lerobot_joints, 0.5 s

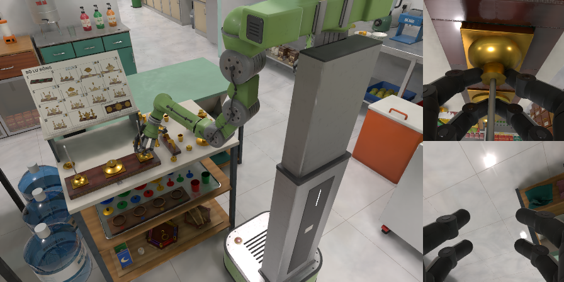R joints 44 -23 72 78 123 150 12, 390 -464 233, 22 -10 -97, 42 91 0, 45, tips 18 -31 147, 18 31 147, -18 30 147, -18 -31 147. L joints 21 0 22 82 114 107 123, 457 486 75, 1 57 -82, -100 -2 -3, 17, tips 18 16 145, 18 -17 145, -18 -5 146, -18 4 146. Torso joints 774. Base. Camera -589 724 901, 68 -41 -61, -53 -85 -3
{"right_j1.pos": 43.7, "right_j2.pos": -23.2, "right_j3.pos": 72.0, "right_j4.pos": 78.3, "right_j5.pos": 123.1, "right_j6.pos": 150.0, "right_j7.pos": 11.7, "right_grip.pos": 36, "right_thumb_x.pos": 18.4, "right_thumb_y.pos": -30.8, "right_thumb_z.pos": 146.5, "right_index_x.pos": 18.4, "right_index_y.pos": 30.6, "right_index_z.pos": 146.5, "right_middle_x.pos": -18.4, "right_middle_y.pos": 30.5, "right_middle_z.pos": 146.6, "right_ring_x.pos": -18.4, "right_ring_y.pos": -31.2, "right_ring_z.pos": 146.6, "left_j1.pos": 21.4, "left_j2.pos": -0.2, "left_j3.pos": 21.5, "left_j4.pos": 81.7, "left_j5.pos": 114.2, "left_j6.pos": 107.1, "left_j7.pos": 122.9, "left_grip.pos": 13, "left_thumb_x.pos": 18.3, "left_thumb_y.pos": 16.0, "left_thumb_z.pos": 145.4, "left_index_x.pos": 18.4, "left_index_y.pos": -17.0, "left_index_z.pos": 145.3, "left_middle_x.pos": -18.4, "left_middle_y.pos": -4.9, "left_middle_z.pos": 145.6, "left_ring_x.pos": -18.4, "left_ring_y.pos": 4.0, "left_ring_z.pos": 145.9, "t1.pos": 774.4, "forward.pos": 0.0, "left.pos": 0.0, "turn_left.pos": 0.0}

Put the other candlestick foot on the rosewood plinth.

{"right_j1.pos": 43.7, "right_j2.pos": -23.1, "right_j3.pos": 71.9, "right_j4.pos": 78.2, "right_j5.pos": 123.2, "right_j6.pos": 150.0, "right_j7.pos": 11.8, "right_grip.pos": 36, "right_thumb_x.pos": 18.4, "right_thumb_y.pos": -31.0, "right_thumb_z.pos": 146.6, "right_index_x.pos": 18.4, "right_index_y.pos": 30.9, "right_index_z.pos": 146.6, "right_middle_x.pos": -18.4, "right_middle_y.pos": 30.8, "right_middle_z.pos": 146.6, "right_ring_x.pos": -18.4, "right_ring_y.pos": -31.5, "right_ring_z.pos": 146.6, "left_j1.pos": 21.4, "left_j2.pos": 0.1, "left_j3.pos": 20.9, "left_j4.pos": 81.2, "left_j5.pos": 114.8, "left_j6.pos": 106.2, "left_j7.pos": 123.7, "left_grip.pos": 2, "left_thumb_x.pos": 18.7, "left_thumb_y.pos": -13.7, "left_thumb_z.pos": 128.2, "left_index_x.pos": 19.4, "left_index_y.pos": 24.8, "left_index_z.pos": 119.3, "left_middle_x.pos": -18.4, "left_middle_y.pos": 36.3, "left_middle_z.pos": 112.5, "left_ring_x.pos": -18.4, "left_ring_y.pos": -37.2, "left_ring_z.pos": 111.5, "t1.pos": 774.5, "forward.pos": -0.1, "left.pos": -0.2, "turn_left.pos": 0.0}
